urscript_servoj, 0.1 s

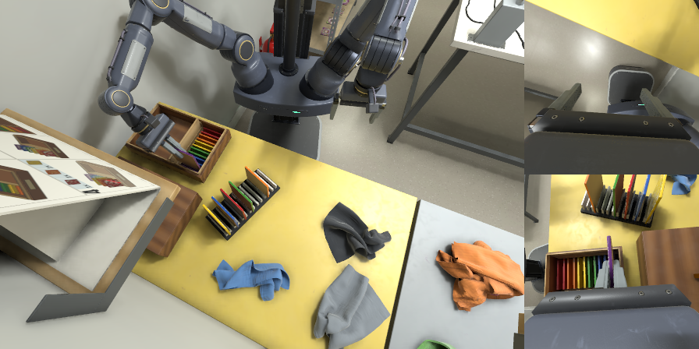R joints 34 31 27 73 2 73 -87, 544 -290 128, 15 55 -82, 96 -28 0, 7. L joints -22 2 -12 104 -20 78 15, 370 231 172, 0 0 -100, 0 -100 0, 110. Torso joints 369. Base. Camera 884 56 801, -41 -10 -91, -16 99 -4
servoj([0.5911, 0.5379, 0.4684, 1.2667, 0.0311, 1.2741, -1.5198]) # right
rq_move(240) # right
servoj([-0.3871, 0.0430, -0.2027, 1.8123, -0.3428, 1.3658, 0.2687]) # left
rq_move(0) # left
set_torso([0.369])
set_base([0.000, 0.000, 0.0000])

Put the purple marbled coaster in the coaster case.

servoj([0.5941, 0.5429, 0.4672, 1.2757, 0.0306, 1.2613, -1.5249]) # right
rq_move(246) # right
